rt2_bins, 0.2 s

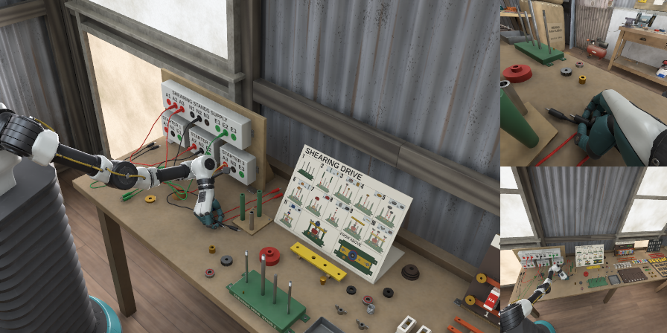R 351 -630 -1, 1 -49 -87, -100 -2 0, 2, tips 19 33 106, 18 56 108, 6 44 68, -10 40 61, -21 39 55. Base. Camera -830 -1340 1271, 72 36 -59, 44 -90 0

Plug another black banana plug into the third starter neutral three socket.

0 128 128 131 128 128 130 255 128 128 128 128 128 128 128 128 127 128 128 127 128 129 127 128 128 128
